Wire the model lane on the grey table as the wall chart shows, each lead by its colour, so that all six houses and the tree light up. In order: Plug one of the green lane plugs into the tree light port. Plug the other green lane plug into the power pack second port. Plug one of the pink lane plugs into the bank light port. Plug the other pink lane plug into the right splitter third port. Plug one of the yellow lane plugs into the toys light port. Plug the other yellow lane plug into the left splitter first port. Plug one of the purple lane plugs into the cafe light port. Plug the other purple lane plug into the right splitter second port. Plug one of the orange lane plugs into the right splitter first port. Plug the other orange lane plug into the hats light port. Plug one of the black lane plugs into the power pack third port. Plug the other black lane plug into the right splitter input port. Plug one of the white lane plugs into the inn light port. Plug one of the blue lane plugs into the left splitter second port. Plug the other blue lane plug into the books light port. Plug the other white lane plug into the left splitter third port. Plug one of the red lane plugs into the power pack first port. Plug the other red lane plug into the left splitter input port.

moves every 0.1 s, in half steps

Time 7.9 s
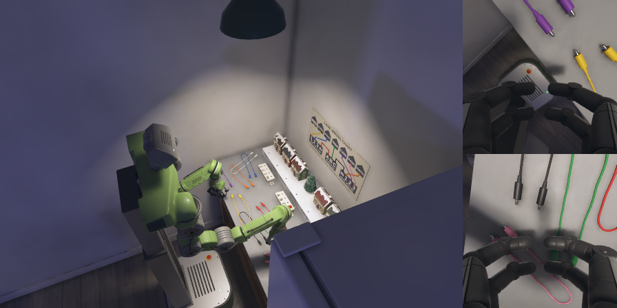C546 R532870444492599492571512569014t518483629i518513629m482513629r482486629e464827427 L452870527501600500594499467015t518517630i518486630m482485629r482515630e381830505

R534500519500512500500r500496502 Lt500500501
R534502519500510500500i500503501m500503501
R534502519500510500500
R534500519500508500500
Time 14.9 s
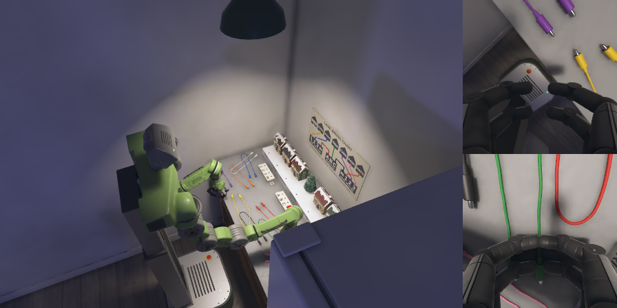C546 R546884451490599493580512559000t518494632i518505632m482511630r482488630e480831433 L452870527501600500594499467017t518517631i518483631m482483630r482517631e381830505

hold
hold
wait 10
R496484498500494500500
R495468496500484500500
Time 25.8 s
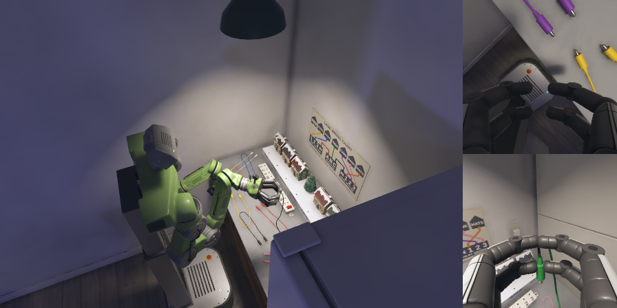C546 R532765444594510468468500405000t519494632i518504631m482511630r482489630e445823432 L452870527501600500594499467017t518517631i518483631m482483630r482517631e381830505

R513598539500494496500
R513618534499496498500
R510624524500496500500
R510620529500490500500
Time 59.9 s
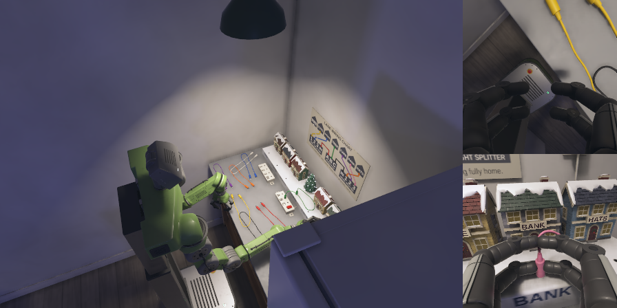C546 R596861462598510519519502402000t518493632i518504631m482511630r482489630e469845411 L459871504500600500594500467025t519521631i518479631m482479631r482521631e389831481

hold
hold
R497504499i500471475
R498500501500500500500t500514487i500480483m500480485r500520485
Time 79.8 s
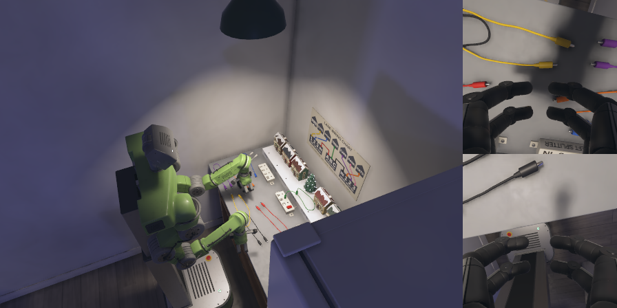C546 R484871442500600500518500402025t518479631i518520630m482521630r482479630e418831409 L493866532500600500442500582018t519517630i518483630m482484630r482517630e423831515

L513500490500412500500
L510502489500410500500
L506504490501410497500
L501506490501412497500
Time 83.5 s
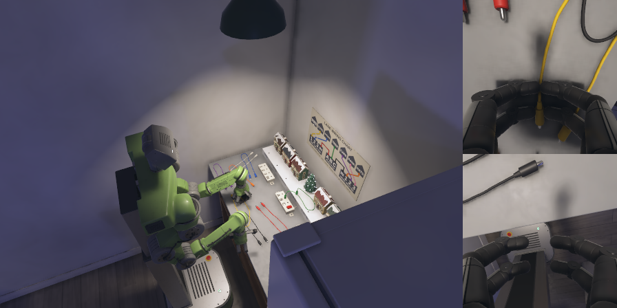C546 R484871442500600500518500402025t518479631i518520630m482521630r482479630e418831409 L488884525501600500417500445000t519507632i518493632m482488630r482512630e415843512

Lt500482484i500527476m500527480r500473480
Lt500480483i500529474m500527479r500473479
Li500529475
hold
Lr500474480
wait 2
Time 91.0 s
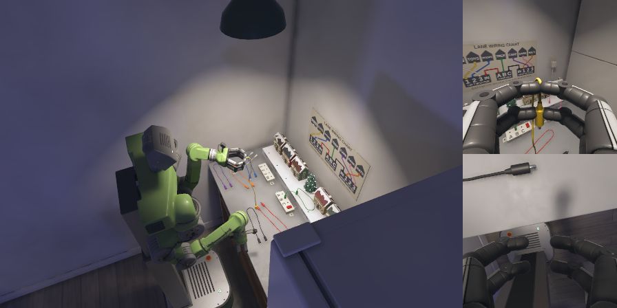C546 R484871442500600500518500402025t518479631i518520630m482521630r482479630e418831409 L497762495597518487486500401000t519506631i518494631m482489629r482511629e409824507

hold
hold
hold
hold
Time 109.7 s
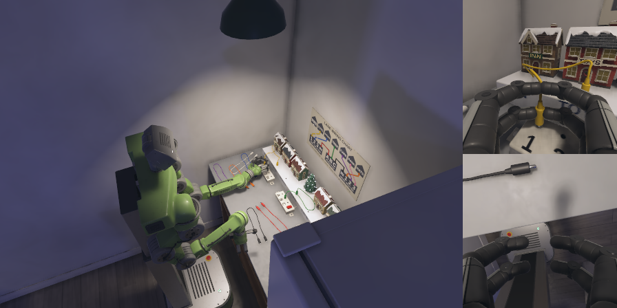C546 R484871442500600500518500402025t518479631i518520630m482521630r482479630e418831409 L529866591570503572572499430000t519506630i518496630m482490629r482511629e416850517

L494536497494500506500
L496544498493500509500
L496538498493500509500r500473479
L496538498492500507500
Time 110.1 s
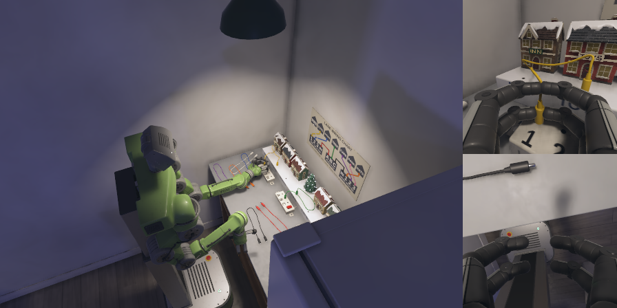C546 R483871441500600500518500402025t518479631i518520630m482521630r482479630e418831409 L529867591570507572572499430000t519506630i518496630m482489630r482511630e416850517

L496538498494500506500
L495536499
L495524499
L495512499
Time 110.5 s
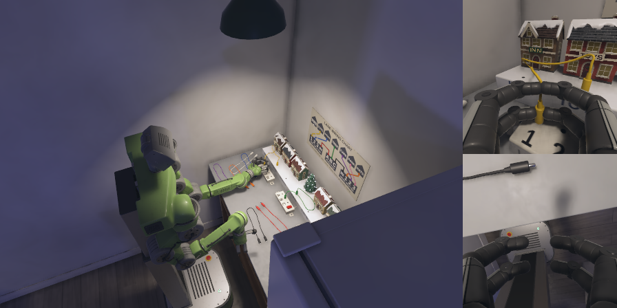C546 R484871442500600500518500402025t518479631i518520630m482521630r482479630e418831409 L529867591570509571572499430000t519506630i518496630m482489630r482511630e416850517

L496508498
hold
hold
L497504499t499482486i500527477
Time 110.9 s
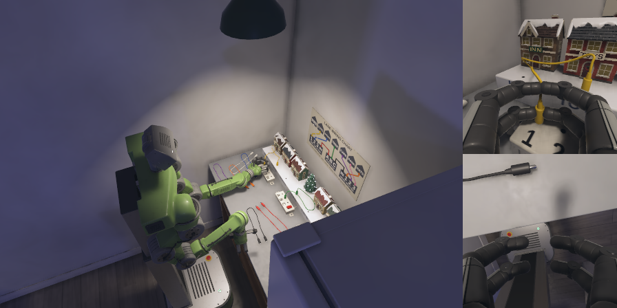C546 R484871442500600500518500402025t518479631i518520630m482521630r482479630e418831409 L529867591569510571572499430000t519506630i518496630m482489630r482511630e415850517

L497500499t499489491i500518485m500520486r500480486
L497498499500500500500t499503499i500500496m500504496r500496496
Lt500513500i500485500m500492500r500508500
L490492492t500515502i500482501m500490501r500510501
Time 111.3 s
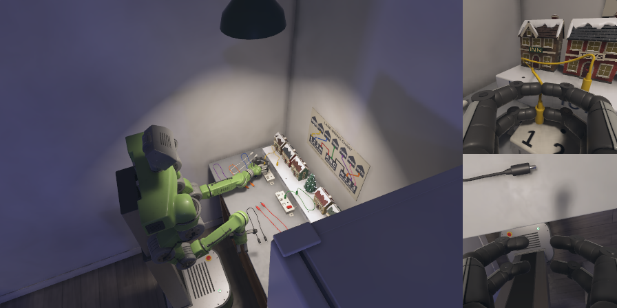C546 R484871442500600500518500402025t518479631i518520630m482521630r482479630e418831409 L529867591569510571572499430002t518510629i518492629m482488629r482513629e415850516

L481482483t500513502i500483502m500489502r500510502
L474458476498496501500t500505501i500493501m500495501r500505501
L471436471496494505500t500500499i500499500r500501500
L468422470493488509500t500498500i500502500
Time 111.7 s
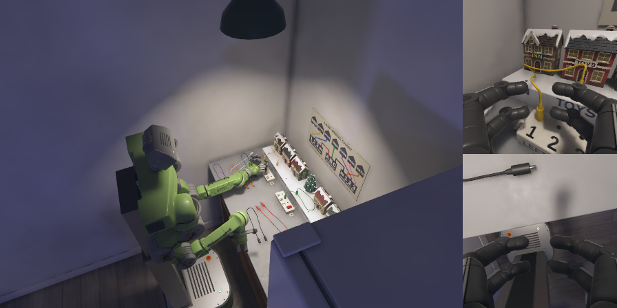C546 R484871442500600500518500402025t518479631i518520630m482521630r482479630e418831409 L524859587568512573573499432028t518522631i518478630m482479631r482521631e410848514

L468418470490482511500t500499500m500501500r500499500
L470422469483476515500
L471432471480472517500
L477452476482476513500
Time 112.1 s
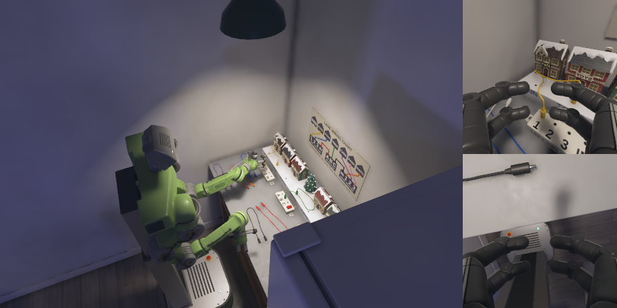C546 R484871442500600500518500402025t518479631i518520630m482521630r482479630e418831409 L517844580554527580583500444025t518521631i518480630m482480631r482521630e410844512

L484472484486482508500
L490486492491490505500
hold
hold
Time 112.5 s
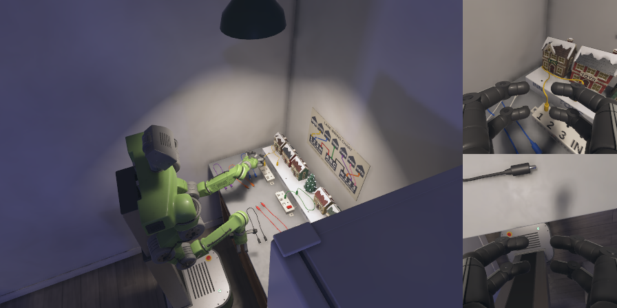C546 R484871442500600500518500402025t518479631i518520630m482521630r482479630e418831409 L515840578546534582587500451025t518521631i518480630m482480631r482521630e414841512

hold
hold
hold
B500493500
B500481500
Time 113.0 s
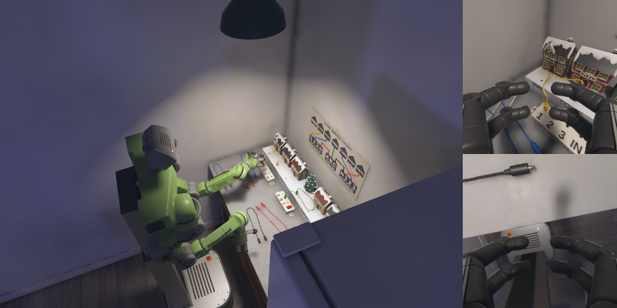C546 R484871441500600500518500402025t518479631i518520630m482521630r482479630e418831409 L515841577546535582587500451025t518521631i518480630m482480631r482521630e414841511

B500468500
B500456500
B500448499
B500443499
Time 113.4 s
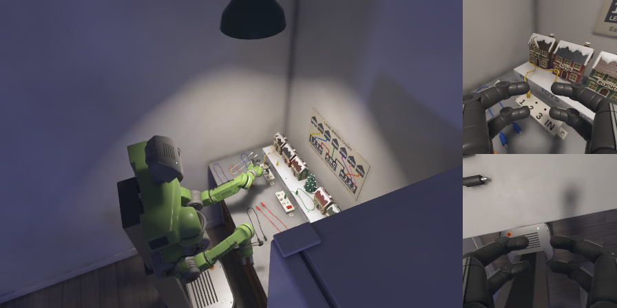C546 R491871425500600500518500402025t518479631i518520630m482521630r482479630e424831393 L522840561546534582587500451025t518521631i518480630m482480631r482521630e420841495

B500442500
B501445500
B501451500
B500461500
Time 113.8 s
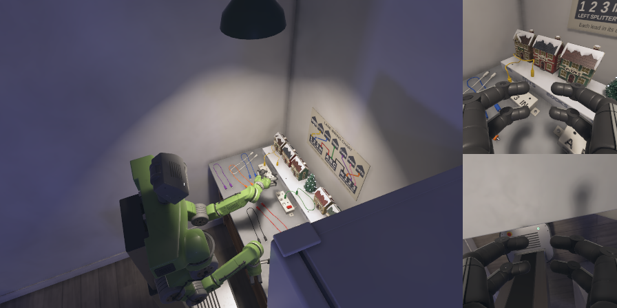C546 R500871400500600501518501402025t518480631i518520630m482521630r482479630e433831371 L531840536546534582587501451025t518521631i518480630m482480631r482521630e429841473

B500472500
B500485499
hold
hold
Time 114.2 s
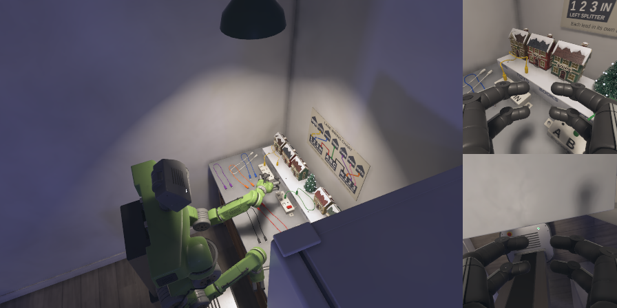C546 R502871395500600500518500402025t518479631i518520630m482521630r482479630e435831363 L533840531546534582587500451025t518521631i518480630m482480631r482521630e432841466

hold
hold
hold
hold
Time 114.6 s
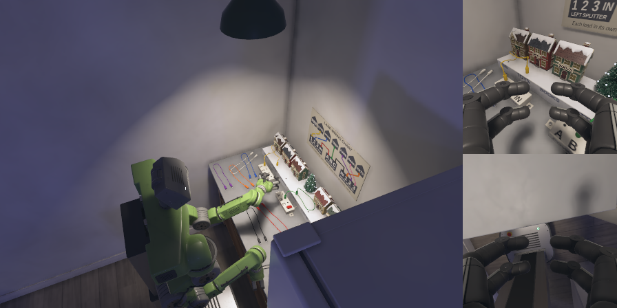C546 R502871396500600500518500402025t518479631i518520630m482521630r482479630e435831363 L533841532546534582587500451025t518521631i518480630m482480631r482521630e432841466

hold
hold
hold
L493496504493498504500t500497500i500503500m500503500r500497500
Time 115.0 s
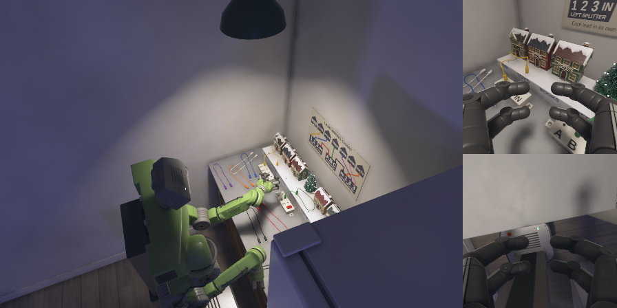C546 R502871396500600500518500402025t518479631i518520630m482521630r482479630e435831363 L533841532546535582587500451025t518521631i518480630m482480631r482520630e432841466

L488492507483494510500t500498499i500503499m500504499r500497499
L479492515470490515500t500493496i500511494m500512494r500488494
L468496521459486522500t500501500i500501500m500501500r500499500
L453504527448480526500t500496499i500507498m500507498r500493498
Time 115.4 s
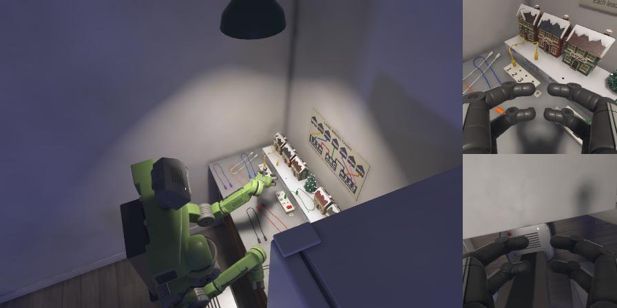C546 R502871395500600500518500402025t518479631i518520630m482521630r482479630e435831363 L527841535533559574591501458015t518517629i518486628m482487628r482514628e438836469

L442514532441474530500t500501502i500496503m500496503r500504503
L427528538438468529500
L416538542439464526500m500495502
L403542548443458522500
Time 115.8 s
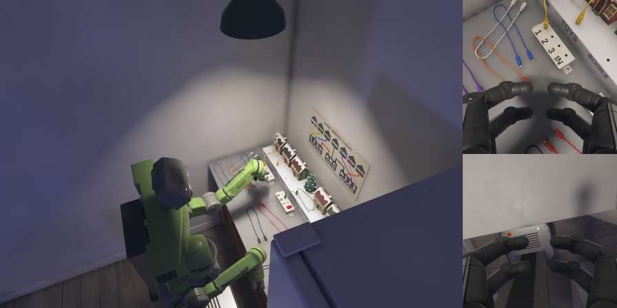C546 R502871396500600500518500402025t518479631i518520630m482521630r482479630e435831363 L511848543505589544598505480017t518517630i518483630m482484630r482516630e446825479

L394542548450456518500
L389540549457454514500
L388538547464454510500
L390540546470452508500
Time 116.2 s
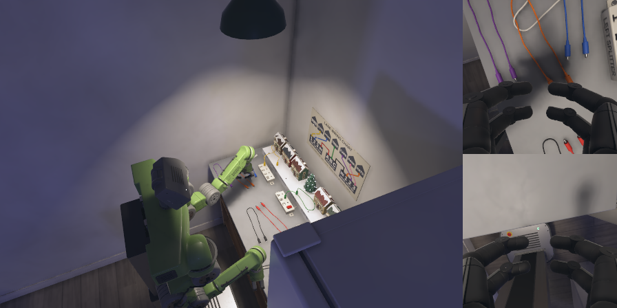C546 R502871396500600500518500402025t518479631i518520630m482521630r482479630e435831363 L487857552487598514599511511018t518517630i518483630m482483631r482517630e444819490

Re500502500 L395544543474454506500e473482541
L407552536478458501500
L423556527486462499500
L449552516493472500500
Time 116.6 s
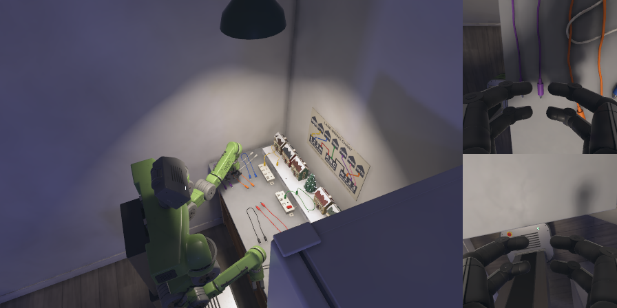C546 R502871396500600500518500402025t518479631i518520630m482521630r482479630e435831363 L469869559485599494591516538018t518517630i518483630m482483631r482517630e438819498

L476538507497484499500
L493520500
hold
hold
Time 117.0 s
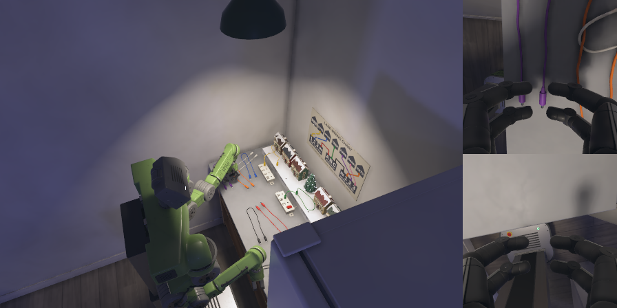C546 R502871396500600500518500402025t518479631i518520630m482521630r482479630e435831363 L467873560486599493589516542018t518517630i518483630m482483631r482517630e437822498

hold
hold
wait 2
L500498496
hold
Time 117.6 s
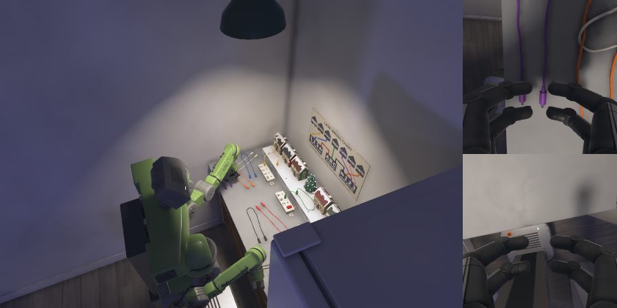C546 R502871396500600500518500402025t518479631i518520630m482521630r482479630e435831363 L467873559486599493590516542018t518517630i518483630m482483631r482517630e437822498

hold
hold
L501510502502498496500
L504524502503498494500
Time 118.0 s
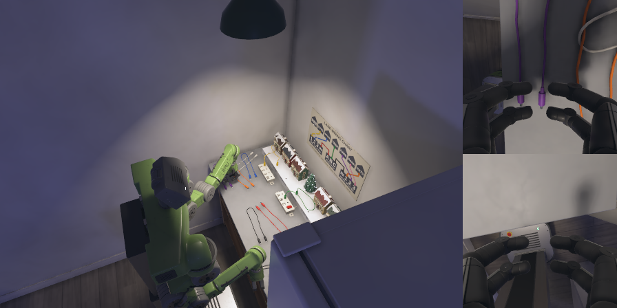C546 R502871396500600500518500402025t518479631i518520630m482521630r482479630e435831363 L468875560487599494589514543018t518517630i518483630m482483631r482517630e436823498

L503536501503498494500
L499536498
L498530497
L499522498
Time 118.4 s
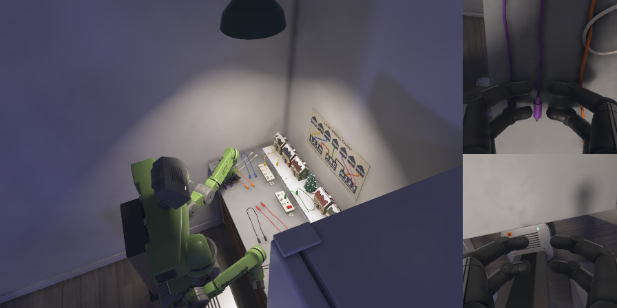C546 R502871396500600500518500402025t518479631i518520630m482521630r482479630e435831363 L468882560489599495589512543018t518517630i518483630m482483631r482517630e436828497

L499514498
L499508498
hold
hold
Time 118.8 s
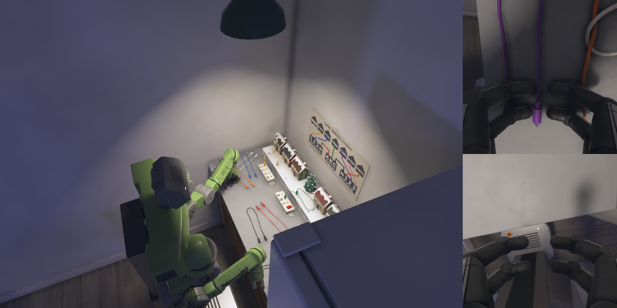C546 R502871396500600500518500402025t518479631i518520630m482521630r482479630e435831363 L468884560490599495589512543018t518517630i518483630m482483631r482517630e435829497

hold
Lt500494500i500504500m500505500r500495500
hold
Li500504500m500505500r500495500
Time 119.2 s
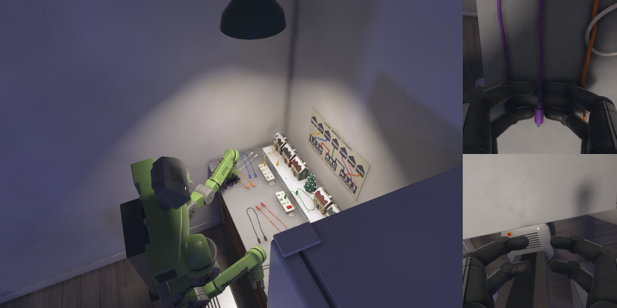C546 R502871396500600500518500402025t518479631i518520630m482521630r482479630e435831363 L468884560490599495589512543010t518512630i518486630m482487631r482513630e435829497

Lt500497500i500504500m500505500r500495500
Lt500497500i500504500m500500499r500501500
Lt500497500i500504500m500500499r500501499
Lt500497500i500504500r500501499
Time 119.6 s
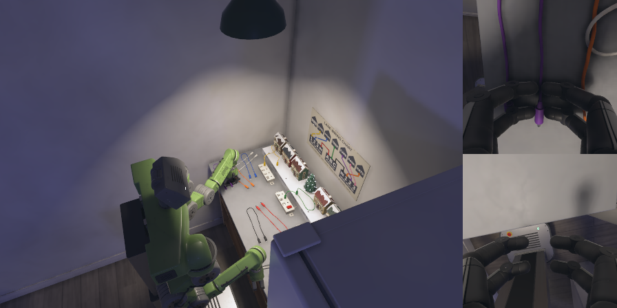C546 R502871396500600500518500402025t518479631i518520630m482521630r482479630e435831363 L468884560489599495589512543002t518508630i518490630m482487631r482514631e435829497

Lt500497500i500504500
Lt500496500i500505500
Lt500496500i500505500
Lt500495499
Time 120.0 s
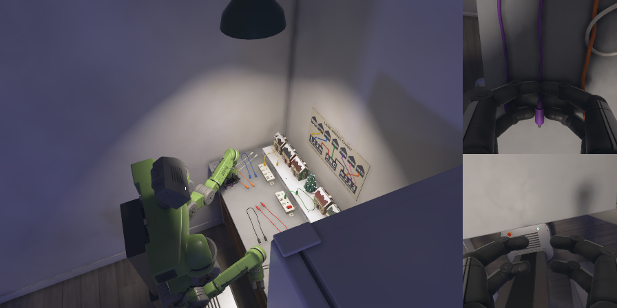C546 R502871396500600500518500402025t518479631i518520630m482521630r482479630e435831363 L468884560490599495589512543000t518506632i518492632m482487630r482514630e435829497

Lt500496497i500507496m500505498r500495498
Lt500489491i500518487m500517490r500483490
Lt500482484i500527477m500526481r500474482
Lt500480482i500529474m500527479r500473479
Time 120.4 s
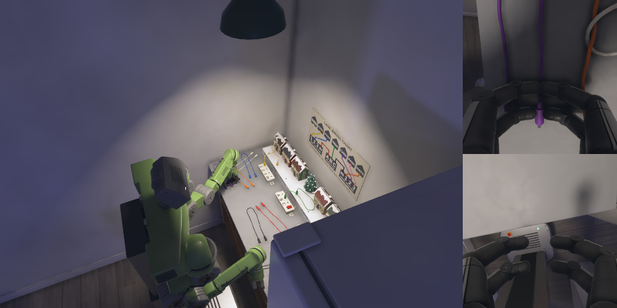C546 R502871396500600500518500402025t518479631i518520630m482521630r482479630e435831363 L468884560489599495589512543000t518505631i518494631m482489630r482511629e435829497

hold
Li500529475
Lm500528479
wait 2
L499482498
L498464497
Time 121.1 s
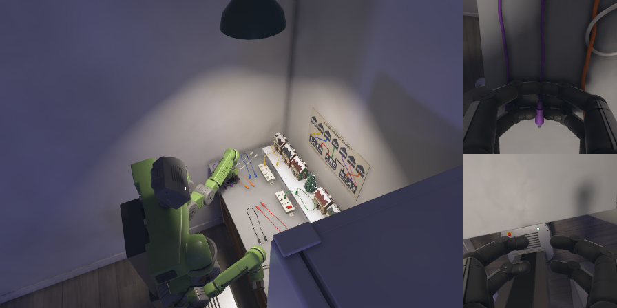C546 R502871396500600500518500402025t518479631i518520630m482521630r482479630e435831363 L468883560489599495589512543000t518505631i518494631m482489630r482512630e435828497

L501436495501502502500
L504414491503502501500r500472479
L507396484508504502500
L511388475517504506500
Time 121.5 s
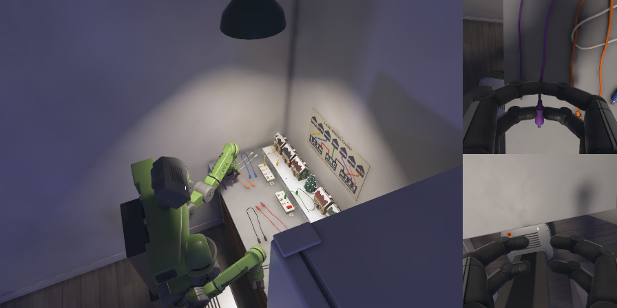C546 R502871396500600500518500402025t518479631i518520630m482521630r482479630e435831363 L469866558489599499590511542000t518505631i518494631m482489630r482511630e436821495

L516384468533504513500
L518380464548506518500
L519378461556506520500e503480438
L519378461559504521500e508494447
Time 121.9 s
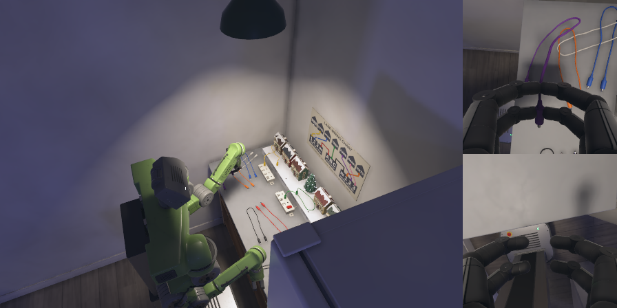C546 R502871396500600500518500402025t518479631i518520630m482521630r482479630e435831363 L472840552479593531591507541000t518506632i518494631m482489630r482511630e436814483

L516380465557504522500t500480482
L515378470553504520500
L513378474547504517500
L509378476541504515500
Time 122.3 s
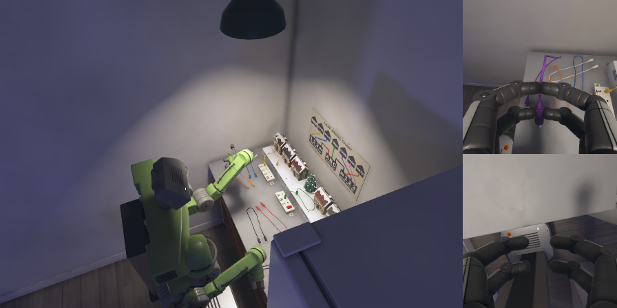C546 R502871396500600500518500402025t518479631i518520630m482521630r482479630e435831363 L476814547470570564591503540000t518506632i518494631m482489630r482511630e438812475

L507378480538504513500
L507376484535504512500
L506378487529502511500
L503380489527502510500
